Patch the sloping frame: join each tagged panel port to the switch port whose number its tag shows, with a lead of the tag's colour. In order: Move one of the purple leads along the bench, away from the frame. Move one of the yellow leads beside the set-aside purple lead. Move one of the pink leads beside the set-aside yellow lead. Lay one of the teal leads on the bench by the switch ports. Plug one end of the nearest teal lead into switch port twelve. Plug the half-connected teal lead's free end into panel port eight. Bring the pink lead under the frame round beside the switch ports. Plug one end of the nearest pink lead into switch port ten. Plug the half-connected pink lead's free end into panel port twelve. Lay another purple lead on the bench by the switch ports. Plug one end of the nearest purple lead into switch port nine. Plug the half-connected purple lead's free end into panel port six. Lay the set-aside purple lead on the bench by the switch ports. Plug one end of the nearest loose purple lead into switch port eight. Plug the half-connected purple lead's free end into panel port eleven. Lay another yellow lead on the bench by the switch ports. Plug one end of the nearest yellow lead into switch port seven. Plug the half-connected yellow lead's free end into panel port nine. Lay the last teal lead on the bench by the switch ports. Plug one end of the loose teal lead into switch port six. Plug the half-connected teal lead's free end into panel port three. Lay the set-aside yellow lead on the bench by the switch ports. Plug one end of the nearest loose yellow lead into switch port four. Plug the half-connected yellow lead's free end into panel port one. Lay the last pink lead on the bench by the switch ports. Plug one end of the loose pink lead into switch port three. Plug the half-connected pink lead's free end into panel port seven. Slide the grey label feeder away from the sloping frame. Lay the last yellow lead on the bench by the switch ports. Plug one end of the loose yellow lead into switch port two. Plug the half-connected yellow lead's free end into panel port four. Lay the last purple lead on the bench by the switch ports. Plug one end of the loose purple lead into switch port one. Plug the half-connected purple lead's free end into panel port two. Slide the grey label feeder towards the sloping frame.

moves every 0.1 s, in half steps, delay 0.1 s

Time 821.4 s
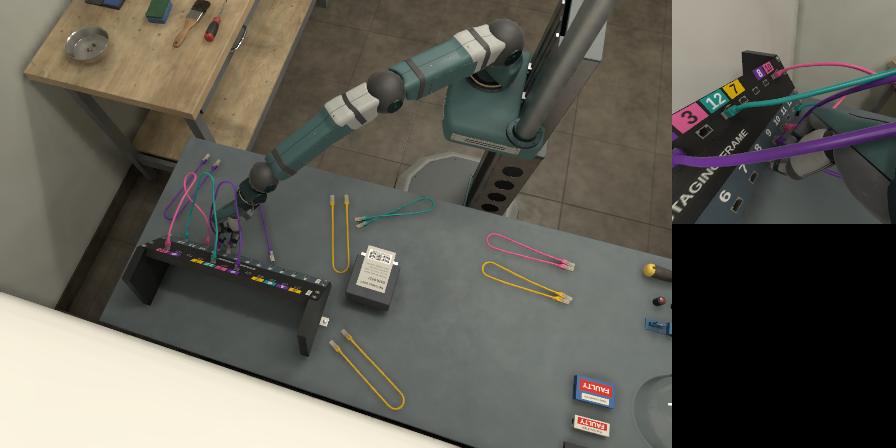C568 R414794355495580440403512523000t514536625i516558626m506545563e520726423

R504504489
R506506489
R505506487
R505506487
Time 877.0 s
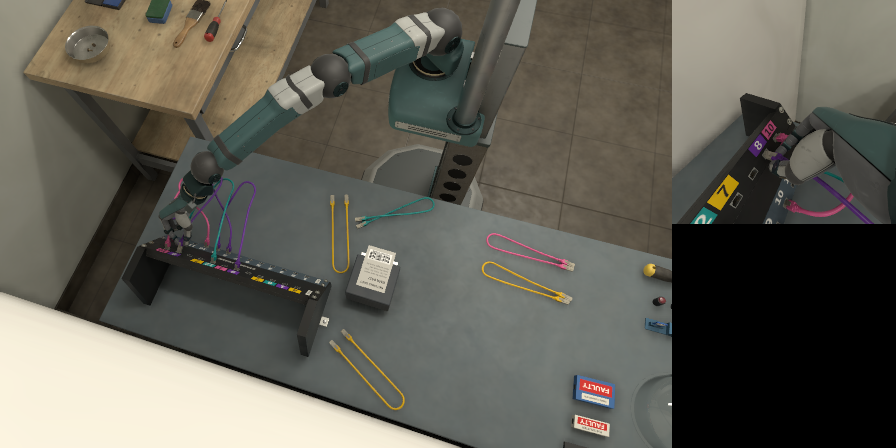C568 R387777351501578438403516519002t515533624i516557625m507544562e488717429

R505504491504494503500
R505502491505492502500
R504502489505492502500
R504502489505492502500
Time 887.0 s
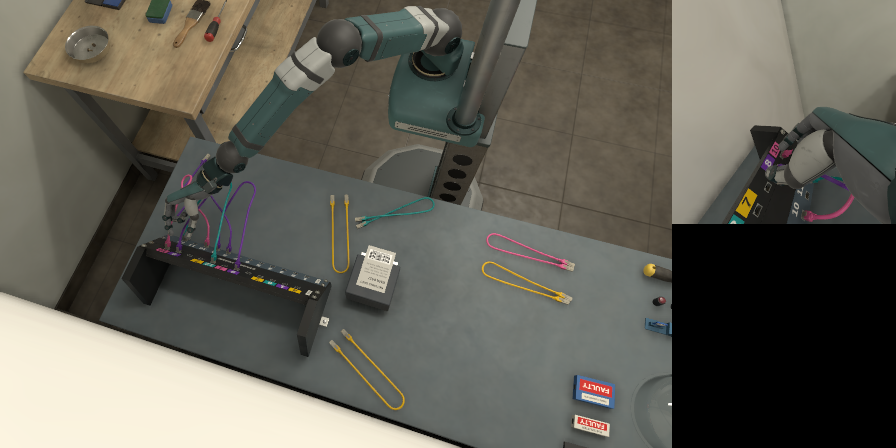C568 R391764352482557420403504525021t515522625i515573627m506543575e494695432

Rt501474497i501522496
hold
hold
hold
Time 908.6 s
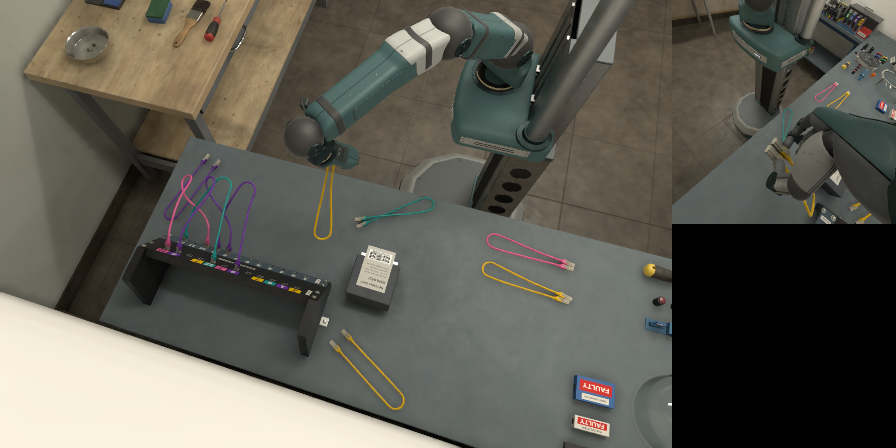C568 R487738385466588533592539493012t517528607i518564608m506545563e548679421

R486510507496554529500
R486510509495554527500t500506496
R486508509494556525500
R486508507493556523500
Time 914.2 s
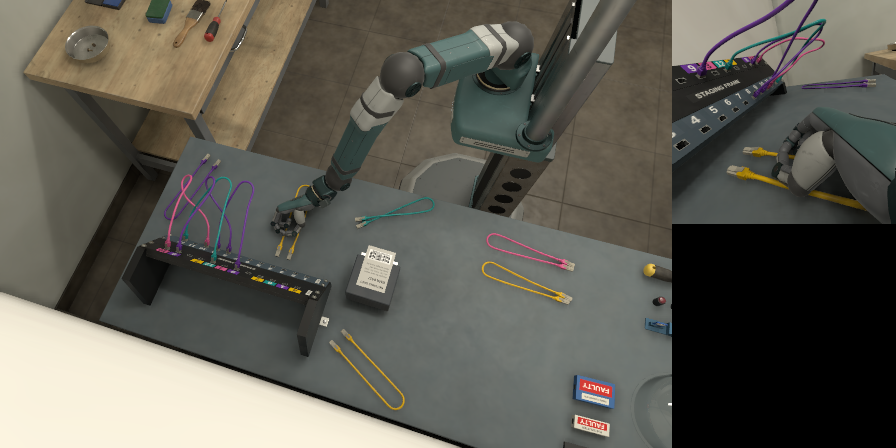C568 R448812366474558423404495529000t518540606i519550607m506544570e528710421

R503502501m500500497
Rm500500497
Rm500500497
Ri501494496m500500497
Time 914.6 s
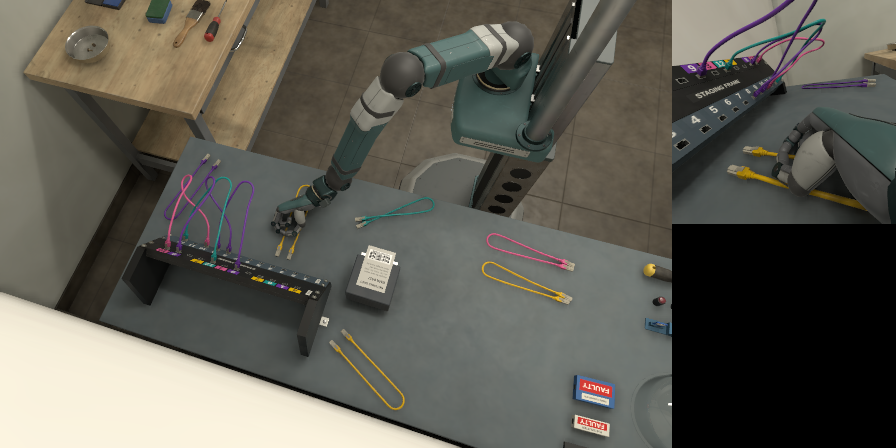C568 R448812366474558423404496529000t518540606i519550607m507544566e528710421

Rm500501498
hold
hold
hold
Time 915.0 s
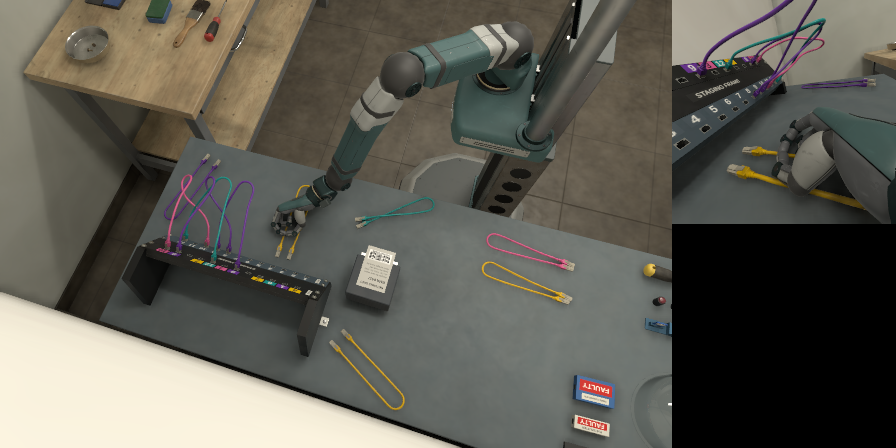C568 R449813366474558423404496529000t518540606i521550607m507545563e528710421

hold
hold
R500486500
R502470499
R511460495496500502500
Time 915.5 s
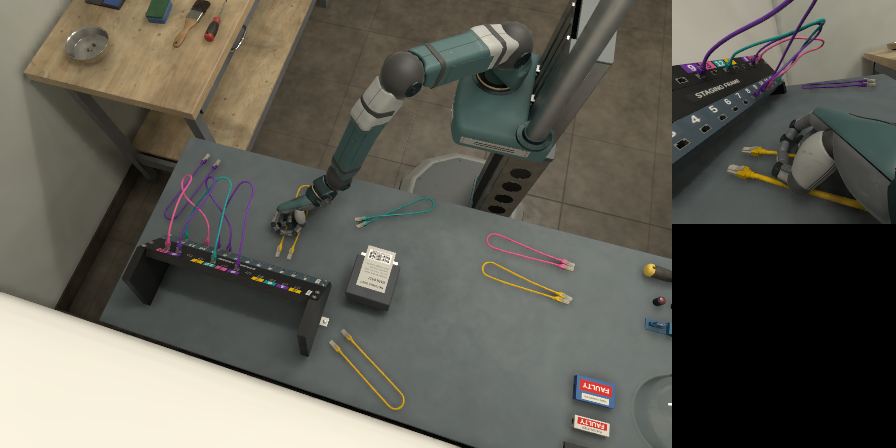C568 R449812366474558423404496529000t518540606i521550607m507545563e529709421

R527462487495498503500
R547472478490496502500
R564482472487494501500
R573488468485494501500
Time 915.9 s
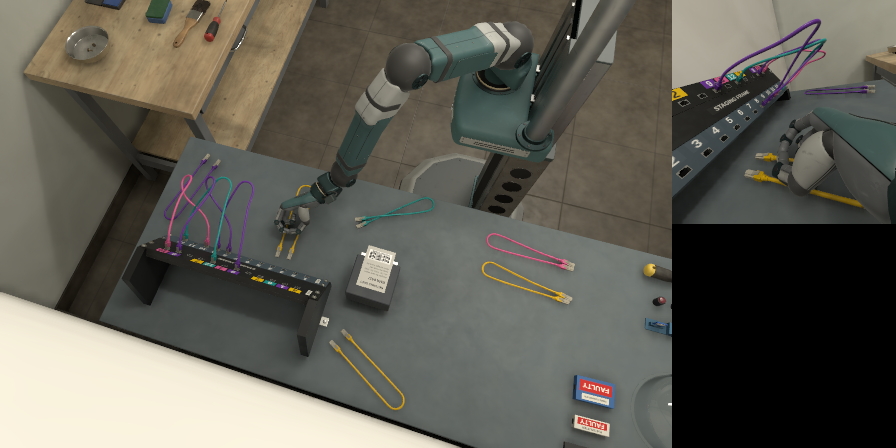C568 R454804363474555420404496528000t518540606i521550607m507545563e532702421

R574488465483494501500
R574490465483492501500t500503499i498498499m500500498
R574492465483492501500t500501499i498500499m500499501
R572492466485492501500m500499503
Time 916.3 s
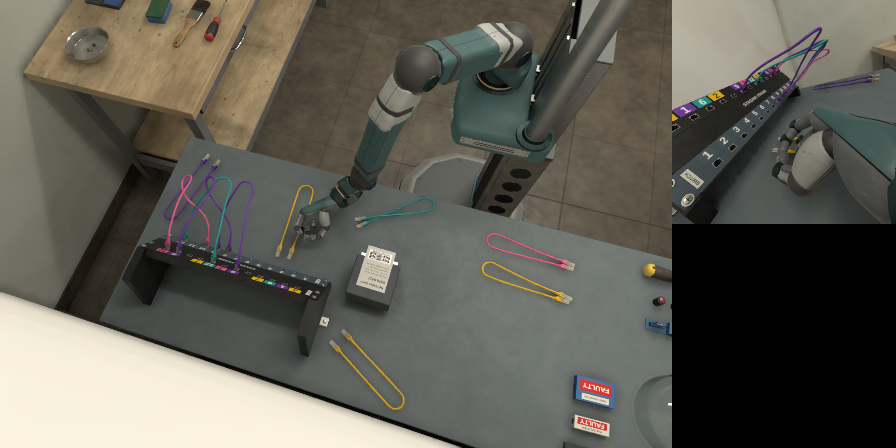C568 R469802357478545414403498524000t517540606i521550607m507545562e536700416

R567492468487492500500m500499504
R552494473489494501500i501499499m500499504
R535496481491494500500
R519498489t500501499m500500502
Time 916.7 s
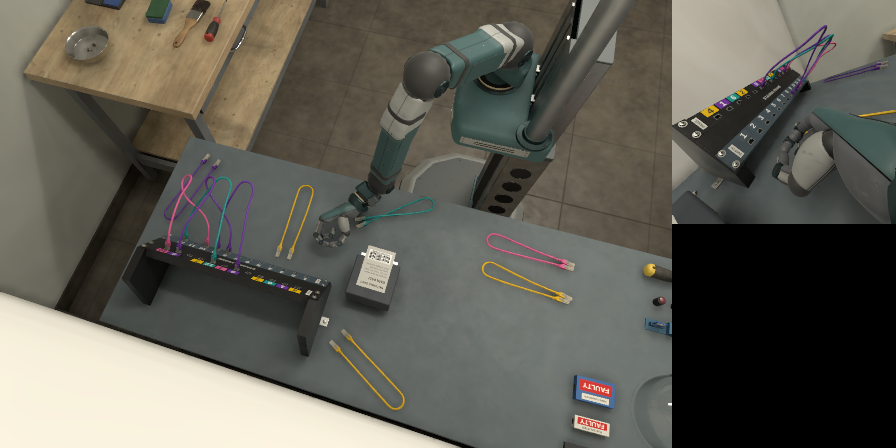C568 R482800351482537409402500519000t517540606i519551607m507544566e540699411

hold
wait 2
Ri500499500
Rt501498504i499504506m500500501
Rt501483515i497521517m500500502
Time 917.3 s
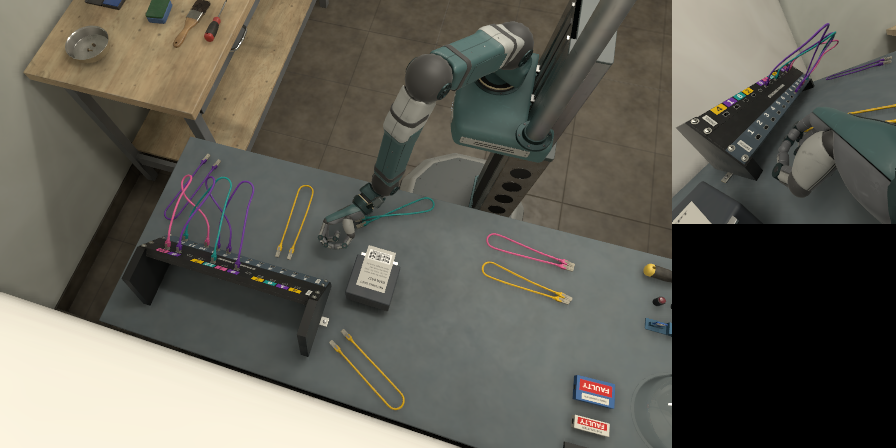C568 R485799349483535408402500518000t517540606i520551607m507544568e541699410

Rt497465519i495542518m500500504
Rt497455513i497546510m500500505
Rt498463504m500500505
Rt500481499i500513498
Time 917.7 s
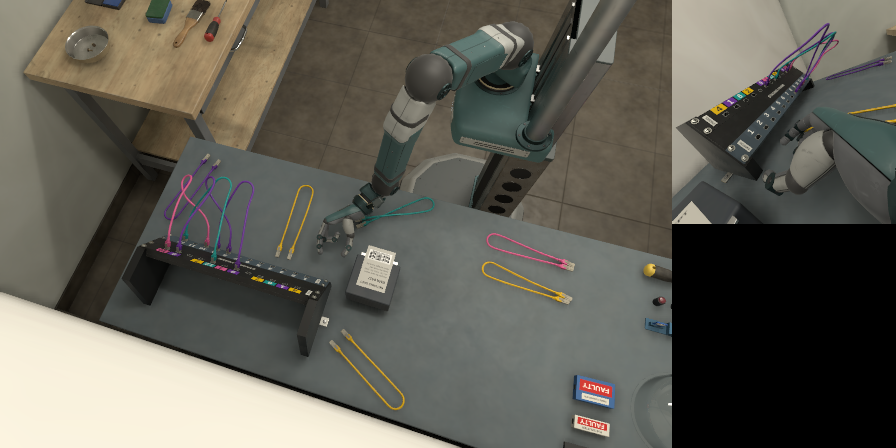C568 R485799349483535408402500518042t516509625i516589627m507544571e541699410

Rt500491498i500506498
hold
hold
Rt500499500 B502500500
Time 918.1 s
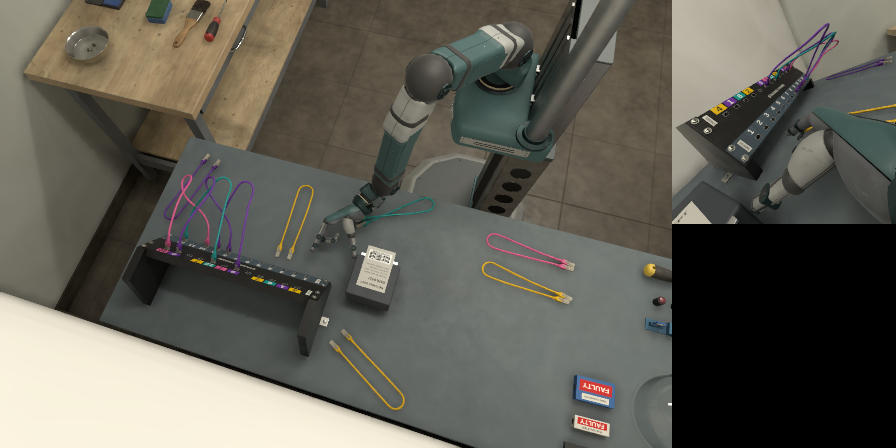C568 R485799349483535408402500518069t515489623i516602625m507544574e541699410

B512500500
B526500500
B541500499
B552500498
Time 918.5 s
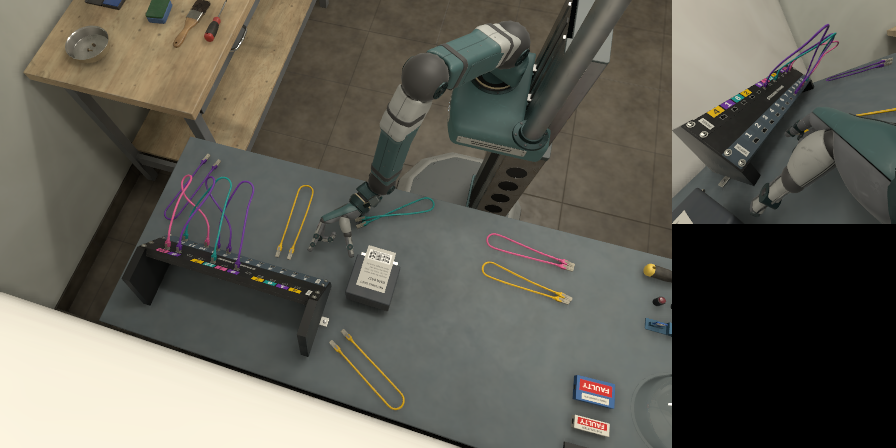C568 R482799350483535408402500518070t515487623i516601625m507544574e536699412

B559500498
B561500498
B557500498
B548500499
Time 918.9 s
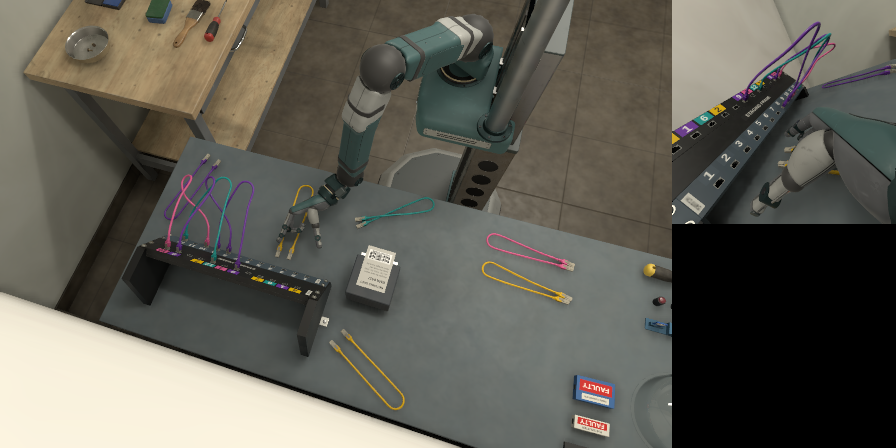C568 R457799358483535408402500518070t515488623i516601625m507544574e514699419

B536500499
R504498500 B522500499
hold
hold
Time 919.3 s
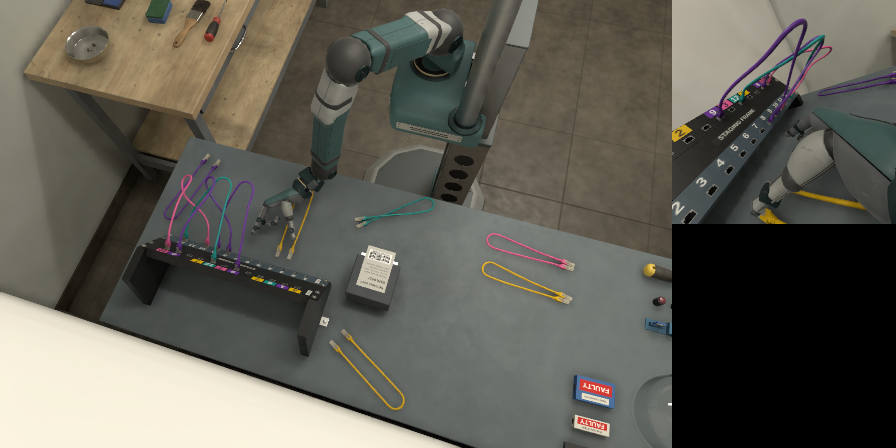C568 R442800364483535408402501518070t515488623i516601625m507544574e498699424

hold
hold
hold
hold
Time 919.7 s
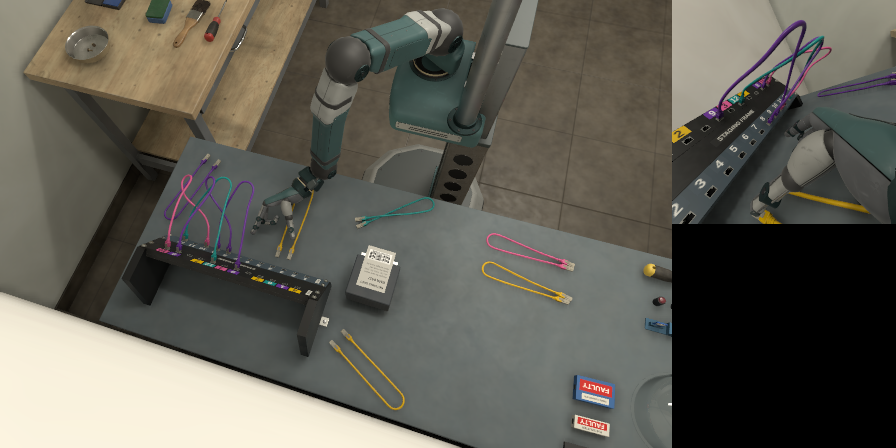C568 R442799364483535408402500519070t515488623i516601625m507544574e498699424

hold
hold
R518500500500498500500
R535502499500496500500t500505501i499495500
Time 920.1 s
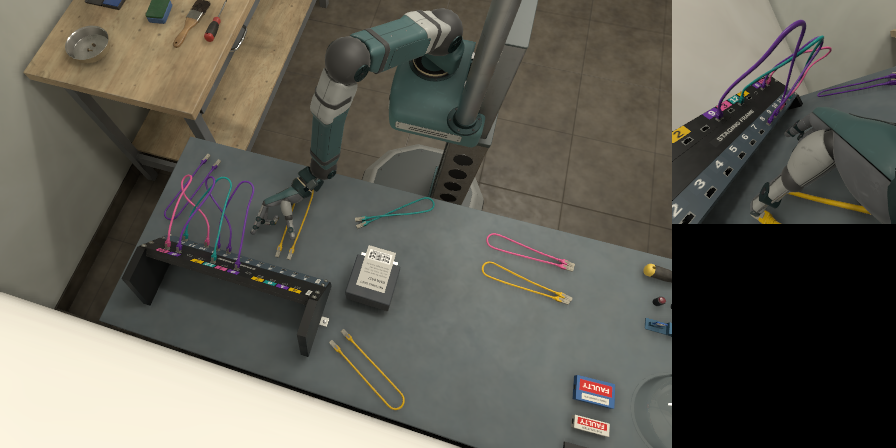C568 R442799364483535408402500519070t515488623i516601625m507544574e498699424

R544510495500494500500t500511501i499489500
R541520489500494500500t500512501
R524532486500496500500t500513500
R505532487t500512500i500494499
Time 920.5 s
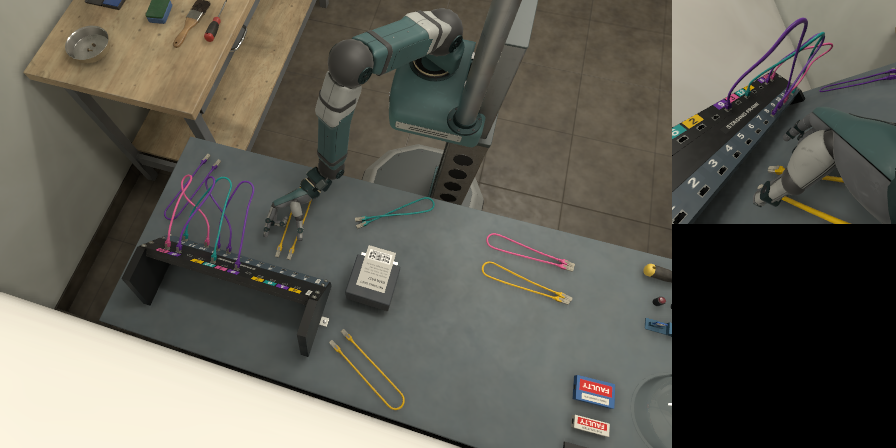C568 R450801363486535407401500515055t515497624i515590626m507544574e500700422

R496522491t500512500i500489500
R498508496500500500500t500513500i500488500
Rt500511500i500488500
Rt500510500i500488500
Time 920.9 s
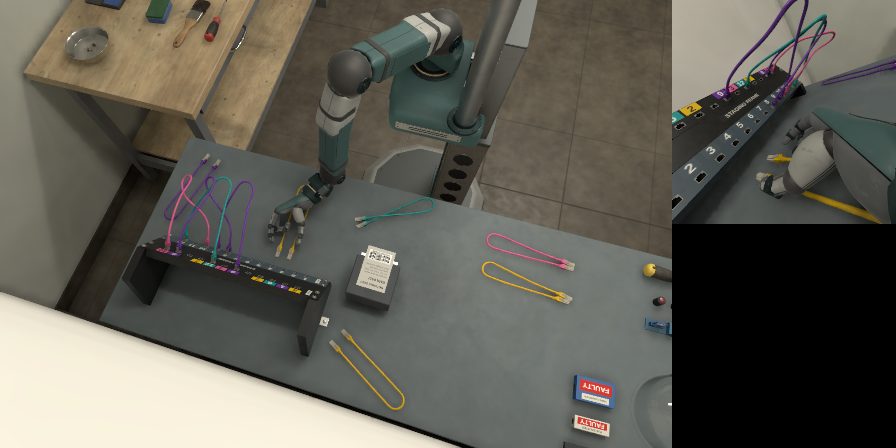C568 R450806361487535407401500514036t515511624i515580626m507544574e499705420

Rt500509500i500488500
Rt500509500i500494500
Rt500499500
Rt500503499i501493498m500500498
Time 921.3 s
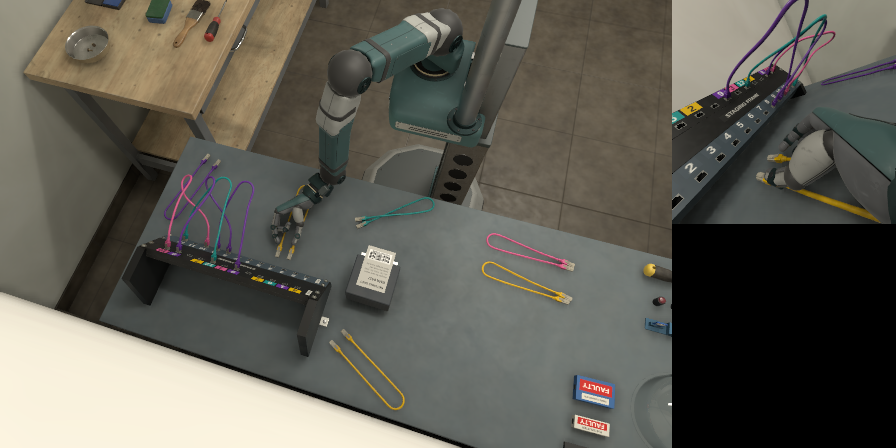C568 R450806361487535407401500514020t515521624i515568626m507544574e499704420

Rt499500500i500498500m499500500
Rt500504500
Rt500504501m500500501
Rt500504499i500497499
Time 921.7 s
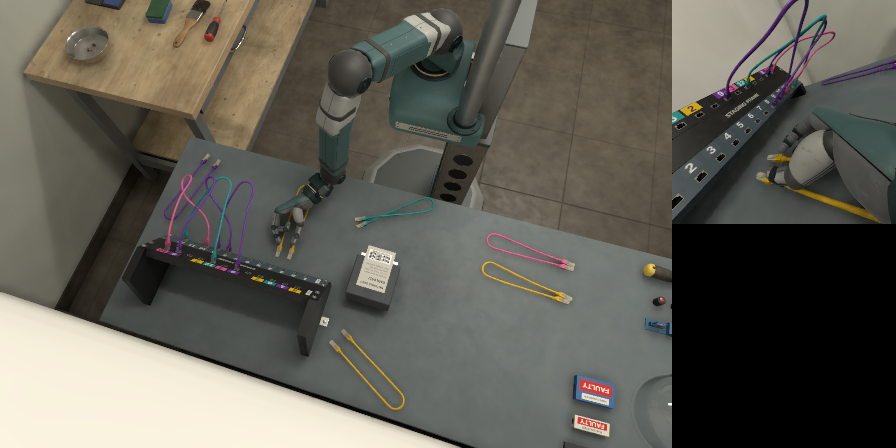C568 R450806361487535407401500514015t515524624i515565625m506544574e499704420

R491502495t500502500i500500499
R481506487i500501500
R481512487
R488516493
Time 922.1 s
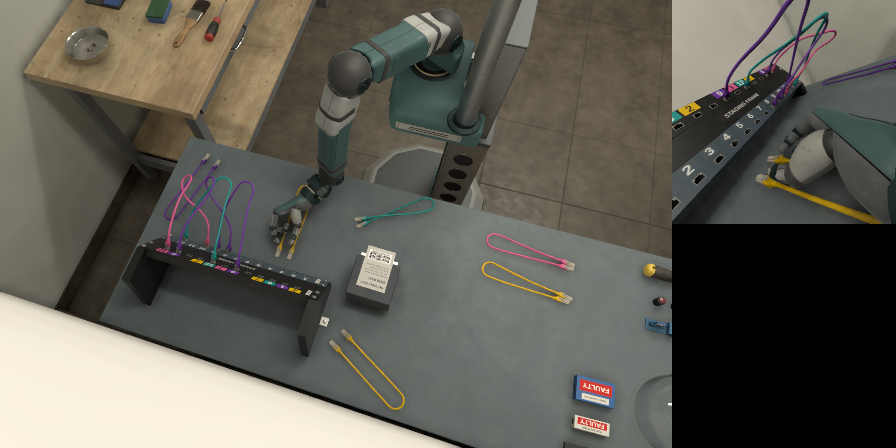C568 R449806360487535407401500514011t515528624i515564625m507544574e499706420

R495516498
R498516501
R498510501
hold
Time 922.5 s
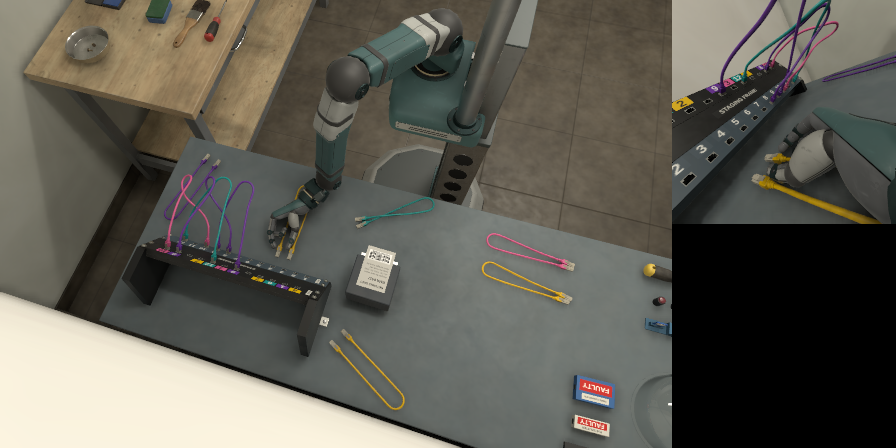C568 R447810359487535407401500514012t515528624i515566625m507544574e498709419

hold
Rt500504500i500496500
Rt500505500i500495500
Ri500495500
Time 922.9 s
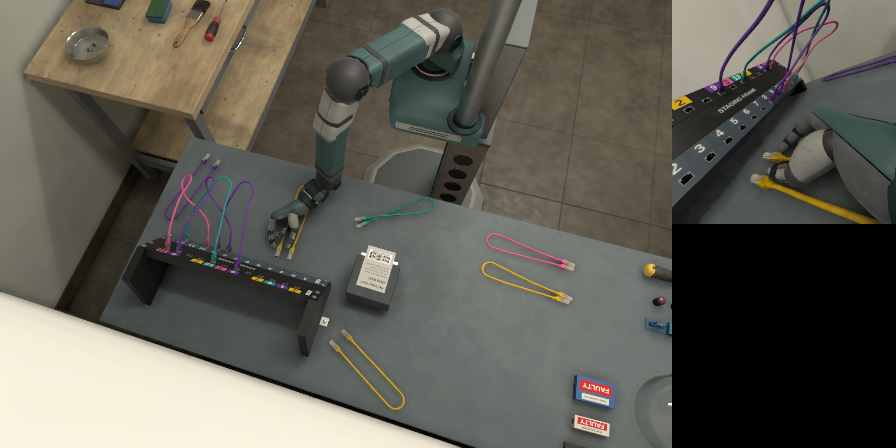C568 R447810359487535407401500514012t515528624i515566625m507544574e498709419

Rt499505500i500495500
Rt500504500i501494500
Rt500505500i501494500
Rt499503500i500499500
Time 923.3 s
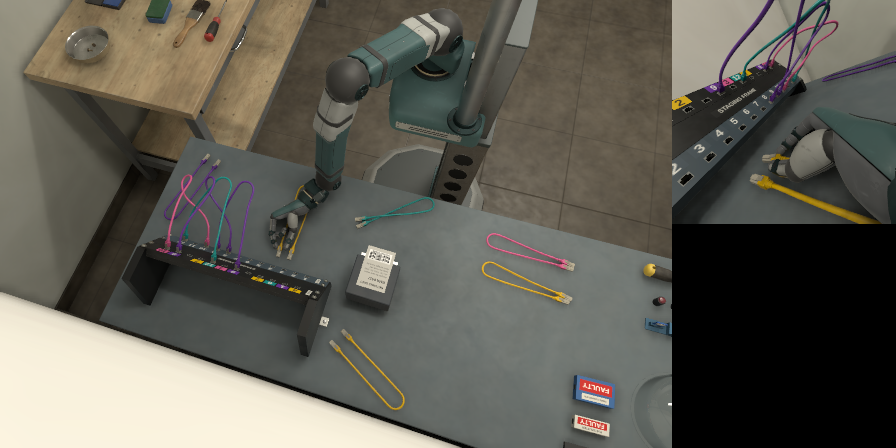C568 R446810359487535407401500514003t516534625i516559626m507544574e498709419

Rt500507498i501492498
Rt500513496i502486495m500500497
Rt501518494i503481493
Rm500500497
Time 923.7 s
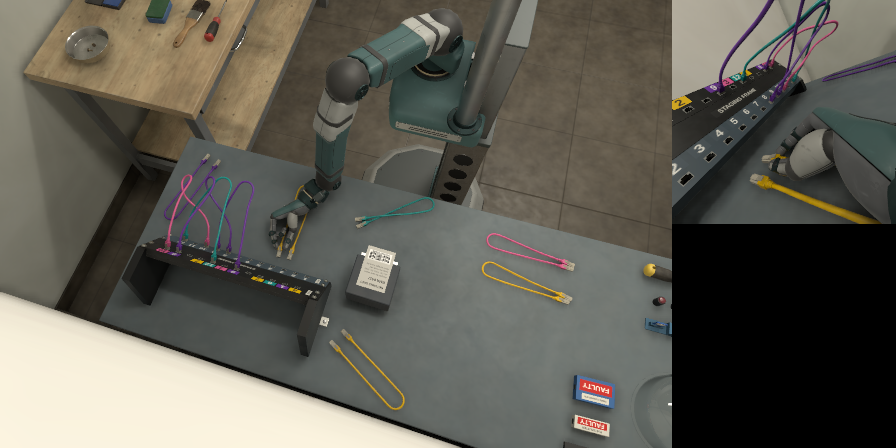C568 R446810359487535407401500514001t516535625i516558626m507544574e498709419

Rm500500497
Rm500500497
Rm500500497
hold
Rm500500497
hold
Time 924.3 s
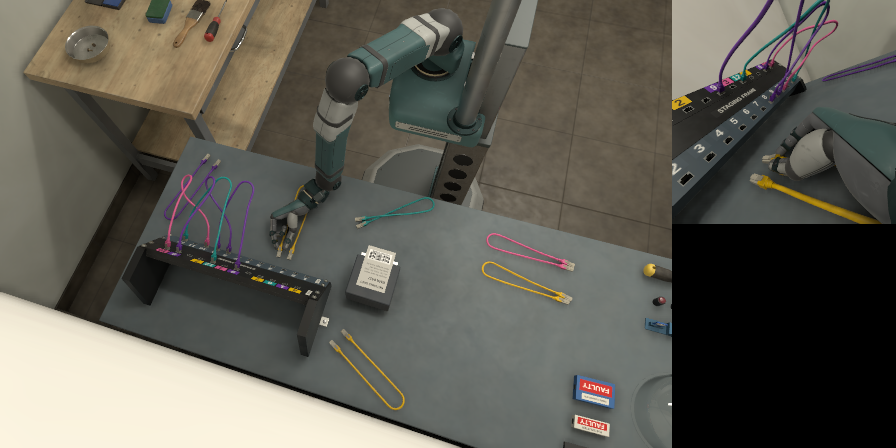C568 R446810359487535407401500514001t516535625i516557626m507544568e498709419

hold
R500494500m500500497
R498488501
R493480503500502500500t501515495i503485495m500500497
R483478510500504500500t501510497i502490497m500500497
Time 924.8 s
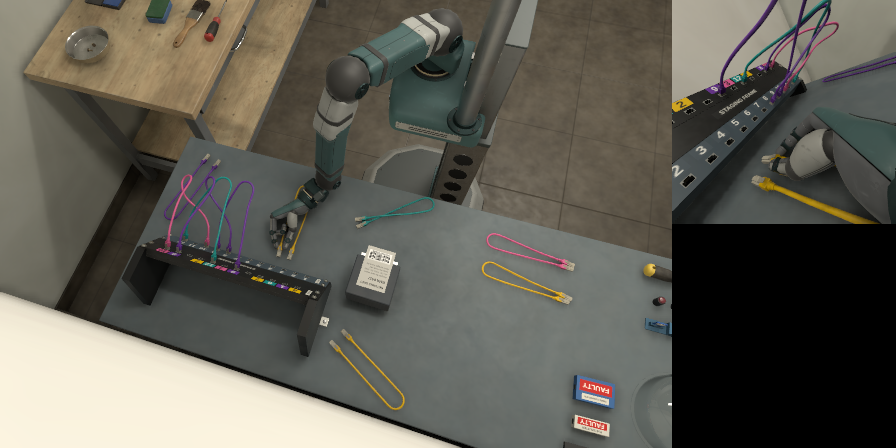C568 R446809359487535407401500514001t515535625i516557626m507545566e498708419

R468482517502506499500t500509497i501491497
R454490524502508499500m500500499
R447494527502510499500
R443494529502510499500
